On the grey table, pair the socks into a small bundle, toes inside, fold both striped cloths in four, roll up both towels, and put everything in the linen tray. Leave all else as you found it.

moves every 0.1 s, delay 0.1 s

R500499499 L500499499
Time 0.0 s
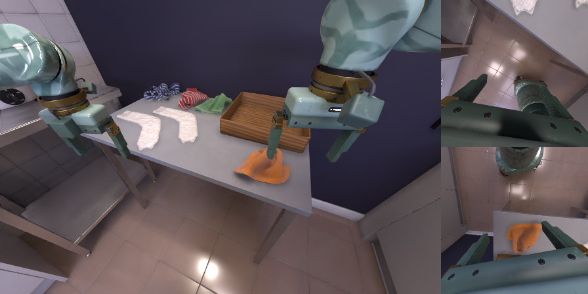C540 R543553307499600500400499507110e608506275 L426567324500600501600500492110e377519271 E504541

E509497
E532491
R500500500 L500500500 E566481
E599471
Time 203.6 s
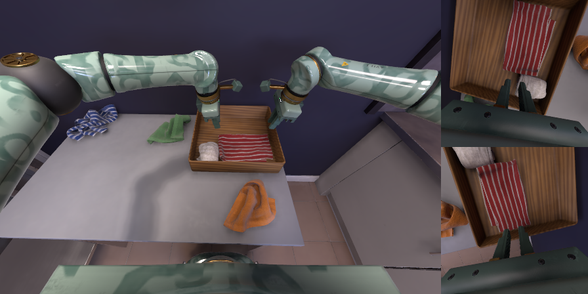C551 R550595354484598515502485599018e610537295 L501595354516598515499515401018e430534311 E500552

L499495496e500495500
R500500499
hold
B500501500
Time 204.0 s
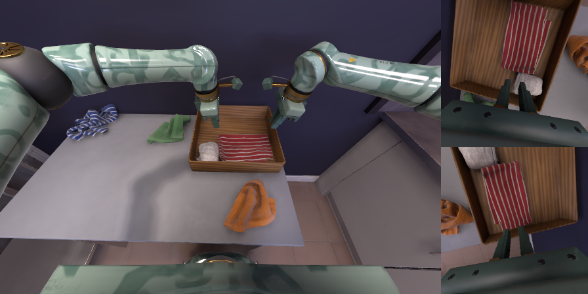C551 R550593352484598514502486599018e611536294 L500593353516598514499514401018e428530310 E500552

B500506500
B500517500
B500530500
L496499500500500500500 B500541500
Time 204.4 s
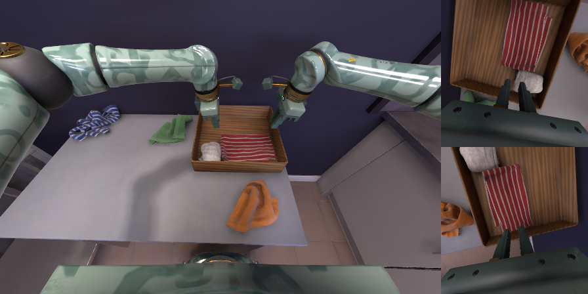C551 R550593352484598514502486599018e612536294 L500593353516598514498514401018e429530310 E500552

B500550500
B500556500
B500560500
B500561500
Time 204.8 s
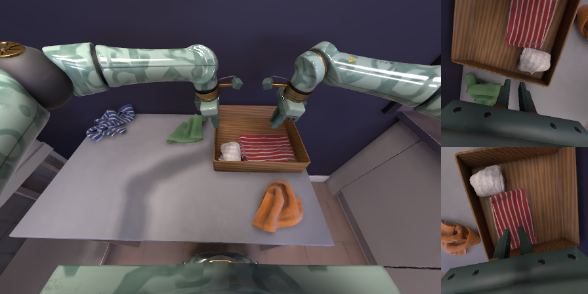C551 R550593352484598514502486599018e614536294 L500593353516598514498514401018e432530310 E500552

B500559500
B500554500
B500547500
B500537500
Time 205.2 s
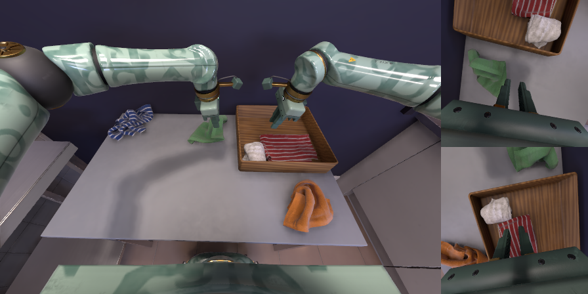C551 R550593352484598514502486599018e614536294 L500592353516598514498514401018e431530310 E500552

B500526500
B500514500
hold
hold
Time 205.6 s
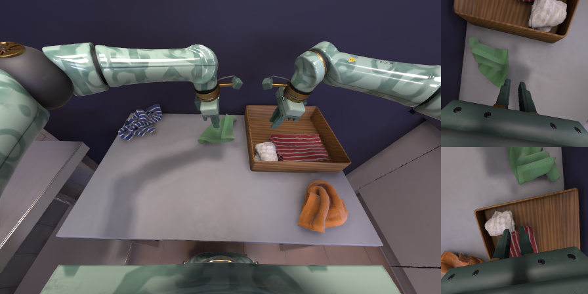C551 R551593352485598514502486599018e612536294 L500592353516598514498514401018e429530311 E500552

hold
hold
R499499499 L497500500500499500504
R499498495500500501500 L491500501500494500500
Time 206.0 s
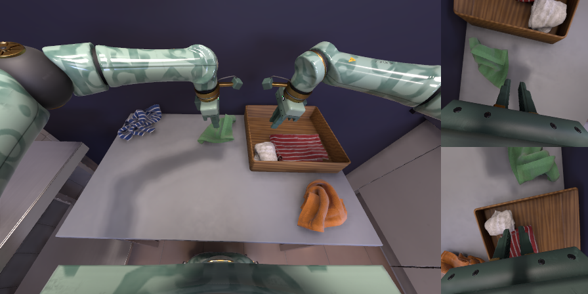C551 R550593352484598514502486599018e611536294 L500593353516598514499514401018e429530311 E500552

R499497491499500502503 L482501503499488499503
R499496489499500503500 L474501504499484499500
R498495487499500503500 L469502505499484499504
R498495485500500503500 L466502505499484499500
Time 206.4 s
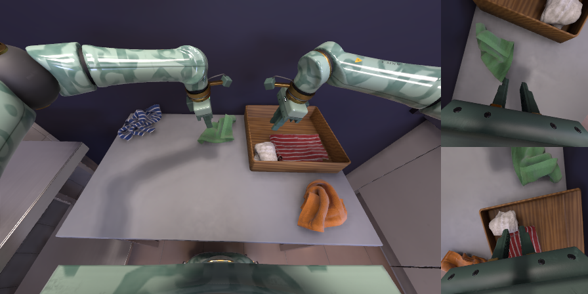C551 R550591349481597513502487599021e613536293 L492593354514598515516513402029e424529309 E500552

R498495484499500503500 L464502506499484499503
R497495483499499503500 L461502507499484499500
R497494483499499503500 L459503507499485499504
R497494482499500504503 L457503508499485499500
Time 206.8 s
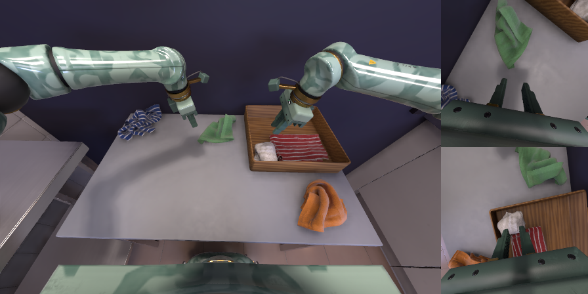C551 R549589342477597512502488599021e617536289 L476594358512598517539511409036e413529306 E500552

R497493481499500504500 L455503508499484500503
R497493480499500503500 L454503508499484500500e478499488
R497493480499500503500 L454503508500484499504e479500488
R497494480499500503500 L454503508500484499500e480499487
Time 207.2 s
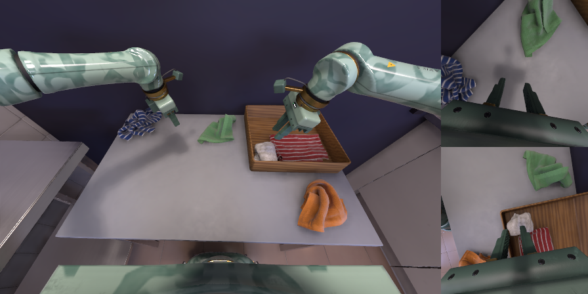C551 R547587334472595511503489599024e621536285 L457596361509598518559509420043e403529301 E500552

R497494480499499503500 L453503508499484499503
R497494480499499503503 L454503508499485500500
R497493481499500503500 L455504508499485500504
R497493482499500503500 L456503508499484499500
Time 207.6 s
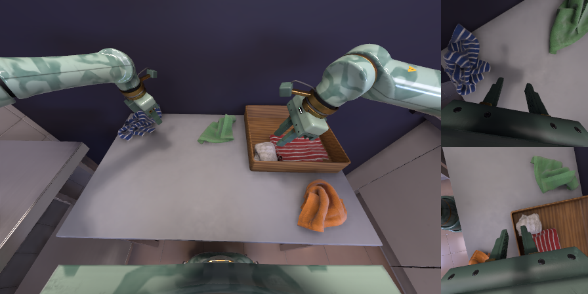C551 R546584326468594510503490599027e624537281 L438598365507598519576507435050e395530296 E500552

R497494482499500503500 L458503507499484499503
R497495483499500503500 L460502507499484500500
R498495483499499503500 L463502507499484500504
R498495485499499503503 L466502506500484499500
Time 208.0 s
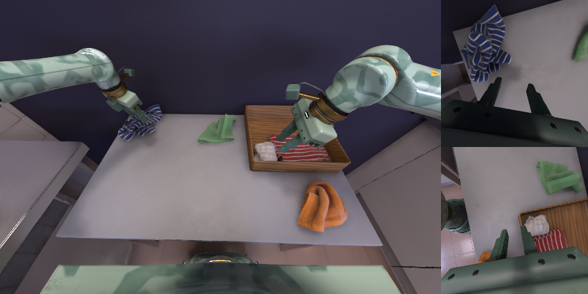C551 R545582319464593510503491600027e627537278 L420599369504598518589505455057e391532293 E500552

R498496486499500503500 L468502505500485499503
R498496488499500503500 L472502505500485500500
R499496490499500503500 L477501504499485500500
L487500502499490500500
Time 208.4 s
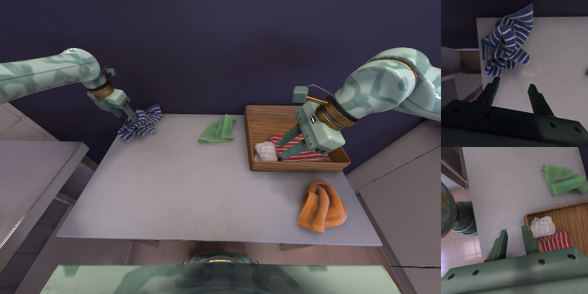C551 R544580313460591508503492600030e629537274 L407600371501598518597503476060e390533292 E500552

R500499498
L500500500
R500500499
hold
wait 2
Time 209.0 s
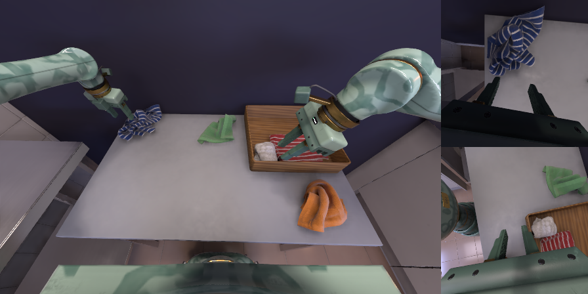C551 R544580313459591508503493600030e630537273 L405600372500599517598503482060e390534293 E500552

R500500499
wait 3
L497503499500507501497
L495506499500514502495e499502499
L493508499500517502500
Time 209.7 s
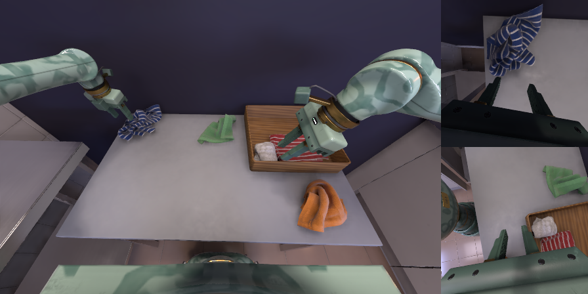C551 R544580312459591508503493600030e630537273 L404601372500599517597504475055e390534293 E500552

L492508499499517502500
L491510499499517503500
L491510499500517503495
L490510499500517503500
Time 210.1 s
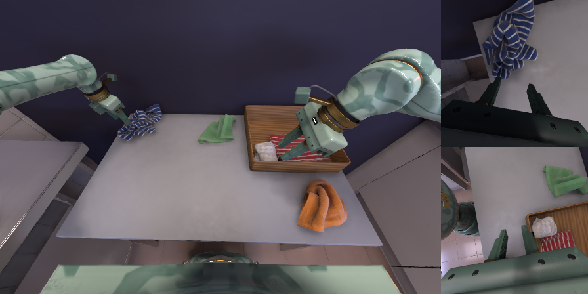C551 R544580312459591508503493600030e630537273 L401605372501599516587507452050e390537292 E500552

L490511498499517503500
L491512499499517502500
L491513499500516502495
L491512499500516503500
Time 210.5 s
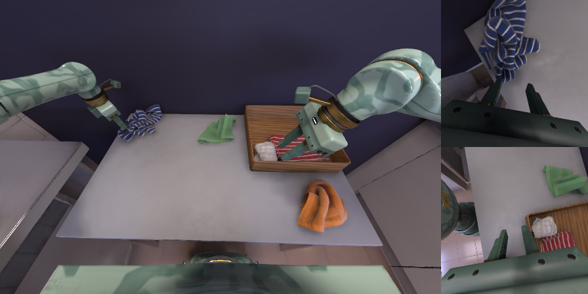C551 R544580312459591508503493600030e630537273 L397610371501599515572510431045e390540292 E500552

L491512498500517503500
L493513499500517503500
L494513499499517503495
L496513499499517503500
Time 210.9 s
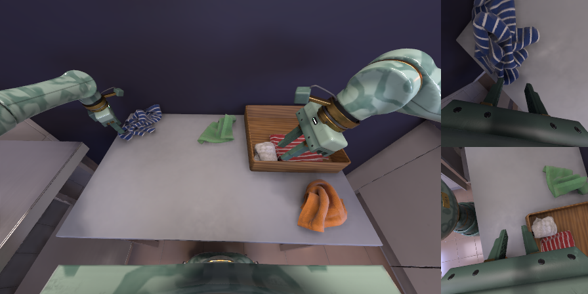C551 R544580312459591508503493600030e630537273 L393616371500599515553512416040e390544292 E500552

L498513499500516502500
L499514499500512501500
L499515500499508501500e507506505
L500516500499506501500
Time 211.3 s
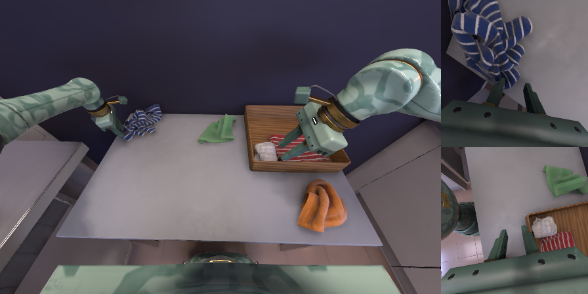C551 R544580312459591508503493600030e630537273 L392622371501599514534513407040e392548293 E500552

L500516501499505501500
L500517500499505501500
L500517500499506501500
L500514501499506501500
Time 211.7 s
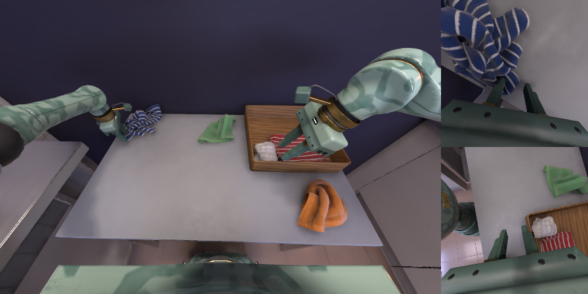C551 R544580312459591508503493600030e630537273 L392629371500599512526511404040e396552296 E500552

L500511500499505501500
L500506500499503500500
L500502500500501500500
hold
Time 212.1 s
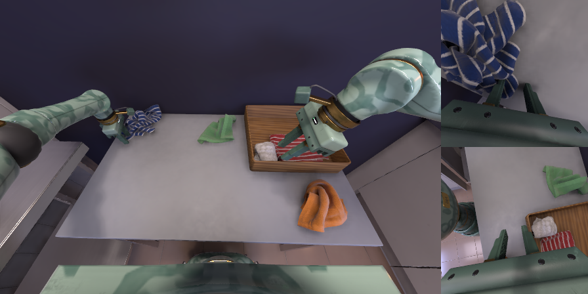C551 R544580312459591508503493600030e630537273 L392633372501599510520510402040e400555298 E500552

hold
L500500500500500500493
hold
hold
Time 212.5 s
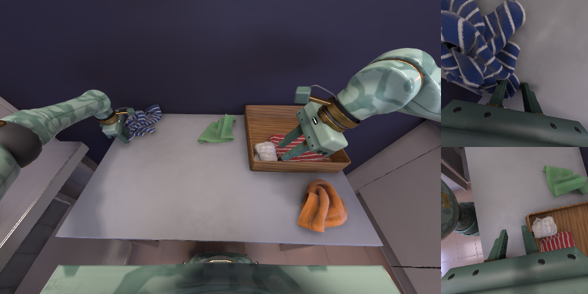C551 R544580312459591508503493600030e630537273 L392633372500599510519510402033e400555298 E500552

hold
L500500500501500500494
hold
L500500499500500500500
hold
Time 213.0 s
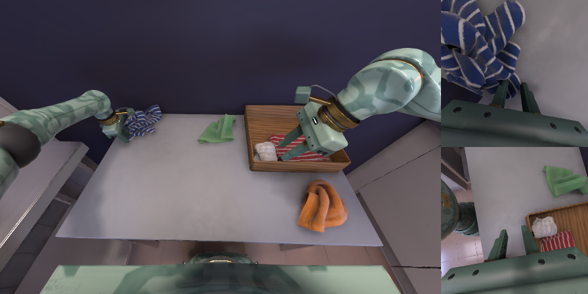C551 R544580312459591508503493600030e630537273 L392633372500599511520511402027e399555297 E500552

L500500499500500500493
hold
hold
hold
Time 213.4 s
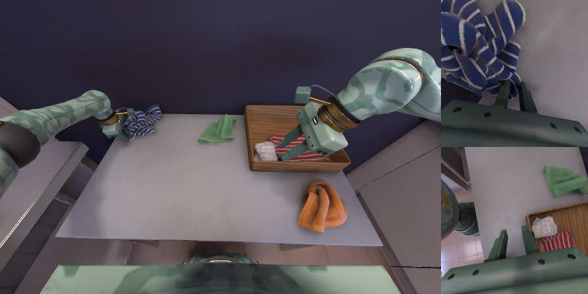C551 R544580312459591508503493600030e630537273 L392633371500599511520510402020e399555297 E500552

L500500500500500500493
hold
hold
hold
L500500500500500500495
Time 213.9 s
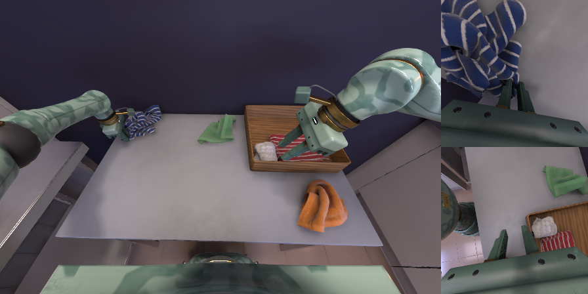C551 R544580312459591508503493600030e630537273 L392633372500599511520510402013e399555297 E500552

hold
hold
hold
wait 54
L502492497
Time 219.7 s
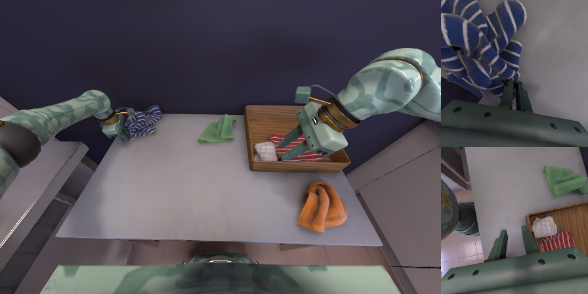C551 R544580312459591508503493600030e630537273 L392633372500599511520511402008e399555297 E500552

L503483495
L504476494500500500495
L505472493
L506470492
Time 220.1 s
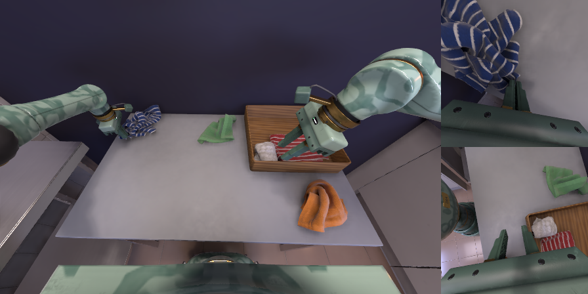C551 R544580312459591508503493600030e630537273 L394626370500599511519511402002e394551295 E500552

L506469492e487479492
L507469492
L508469492
L509470491500499498500
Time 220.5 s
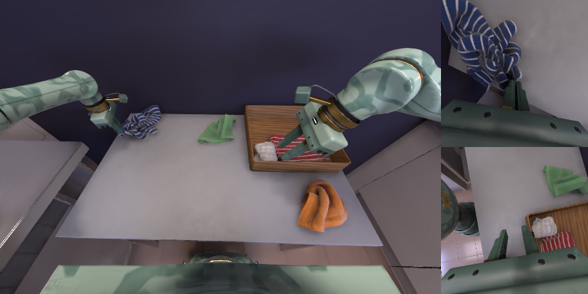C551 R544580312459591508503493600030e630537273 L397613366500599511519511402002e388543291 E500552

L511470491502499497500
L514469490502499496500
L517468489502499496500
L520468488502499496500
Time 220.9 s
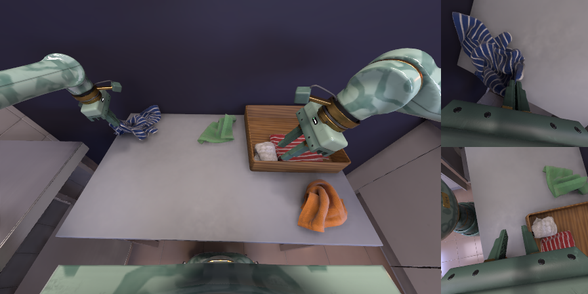C551 R544580312459591508503493600030e630537273 L402600362504599514521513403002e383537286 E500552

L522467487502499496500
L524466487502499496500
L526465487502498496500e495483490
L527465486502498496500
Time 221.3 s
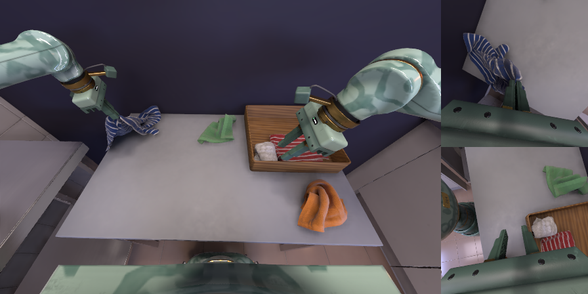C551 R544580312459591508503493600030e630537273 L411586357509598518524515404002e379532281 E500552

L528464486502499496500
L530465485502499496500
L531465485502499496500
L531465485503499496500
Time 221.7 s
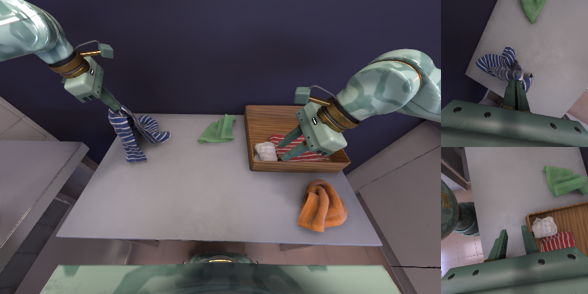C551 R544580312459591508503493600030e630537273 L423571351513597521527517405002e378525278 E500552

L532466485503499496500
L532467486502499496500
L532467486502499496500
L531467486502499496500
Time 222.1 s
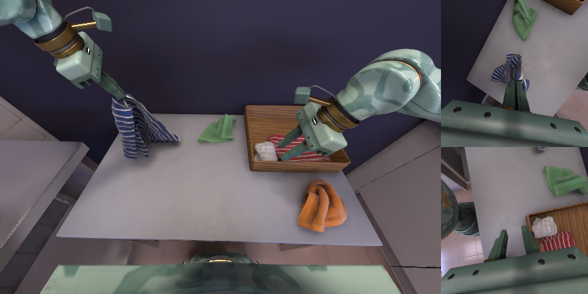C551 R544580312459591508503493600030e630537273 L436557344518595525529519406002e379520277 E500552

L530468486502499496500
L529470487503499496500e508481500
L528472487503499496500
L526473487502499496500
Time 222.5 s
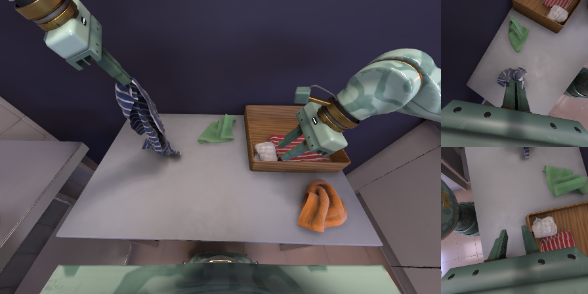C551 R544580312459591508503493600030e630537273 L449544338523593529532521408002e382512277 E500552

L525474488502499496500
L523476490503499496500
L521477490503499496500
L518479491503498496500
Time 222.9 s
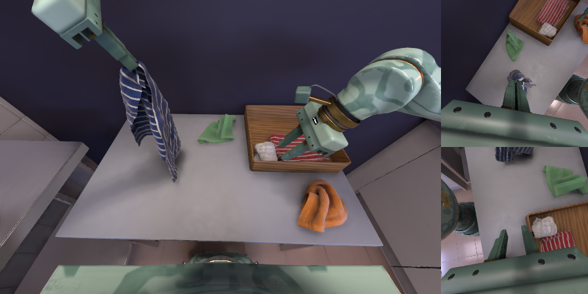C551 R544580312459591508503493600030e630537273 L459533334527590533534523409002e386505278 E500552

L515483492502498496500
L509490495
hold
L500499500
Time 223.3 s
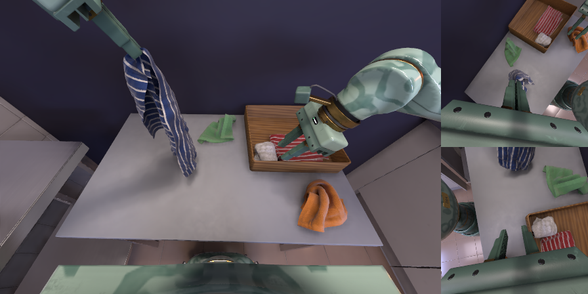C551 R544580312459591508503493600030e630537273 L464527331530588535537523410002e388502277 E500552

hold
L500499500501500500500
hold
hold
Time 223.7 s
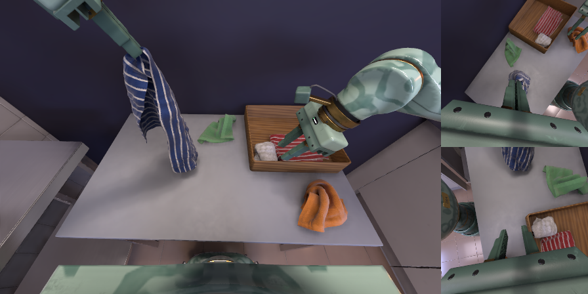C551 R544580312459591508503493600030e630537273 L464527331531588536537524410002e388502277 E500552

hold
hold
L500500499
hold
